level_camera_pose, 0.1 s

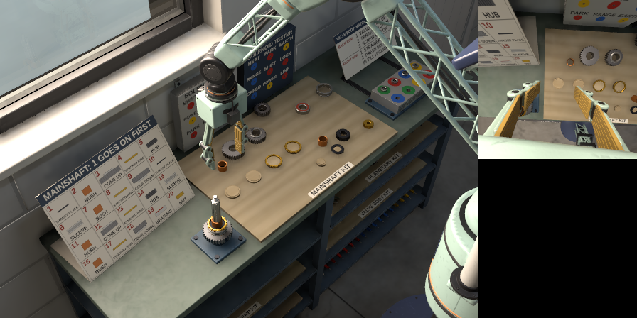R -68 1351 1264, 1 100 -1, 79 0 62, 95. Camera 1531, -1 74 68, 100 2 0
R483838566501600499579500562095

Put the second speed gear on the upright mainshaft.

R485845578500600500580500560095
